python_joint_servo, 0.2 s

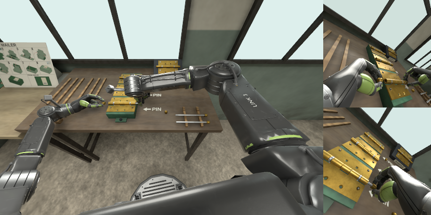R joints 91 10 -98 93 53 -86 97, 519 28 877, 0 -1 -100, 98 -17 0, 7, tips 14 34 124, 24 61 125, 6 52 124, -10 40 59, -21 40 53. L joints 34 39 -18 63 119 -67 -3, 558 246 874, -17 -95 -26, -98 18 -1, 9, tips 15 -33 124, 24 -57 125, 6 -58 125, -10 -42 56, -22 -42 51. Torso joints 356. Base. Head -10 50. Camera 99 -11 1320, 63 -12 -77, -18 -98 0
right.servo_j([1.584, 0.174, -1.712, 1.620, 0.931, -1.493, 1.689])
right.gripper.move(0.007)
right.move_thumb(0.014, 0.034, 0.124)
right.move_index(0.024, 0.061, 0.125)
right.move_middle(0.006, 0.052, 0.124)
right.move_ring(-0.010, 0.040, 0.059)
right.move_little(-0.021, 0.040, 0.053)
left.servo_j([0.595, 0.686, -0.319, 1.091, 2.074, -1.177, -0.052])
left.gripper.move(0.009)
left.move_thumb(0.015, -0.033, 0.124)
left.move_index(0.024, -0.057, 0.125)
left.move_middle(0.006, -0.058, 0.125)
left.move_ring(-0.010, -0.042, 0.056)
left.move_little(-0.022, -0.042, 0.051)
torso.move(0.356)
base.move(0.000, 0.000, 0.000)
head.move(-0.177, 0.871)

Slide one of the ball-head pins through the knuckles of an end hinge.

right.servo_j([1.581, 0.124, -1.710, 1.563, 0.933, -1.488, 1.684])
right.gripper.move(0.000)
right.move_thumb(0.016, 0.042, 0.122)
right.move_index(0.023, 0.055, 0.124)
right.move_middle(0.006, 0.051, 0.124)
right.move_ring(-0.010, 0.041, 0.057)
right.move_little(-0.021, 0.040, 0.052)
left.servo_j([0.592, 0.689, -0.331, 1.120, 2.062, -1.164, -0.033])
left.gripper.move(0.000)
left.move_thumb(0.016, -0.042, 0.121)
left.move_index(0.023, -0.053, 0.124)
left.move_middle(0.006, -0.054, 0.124)
left.move_ring(-0.010, -0.043, 0.056)
left.move_little(-0.021, -0.042, 0.051)
torso.move(0.355)
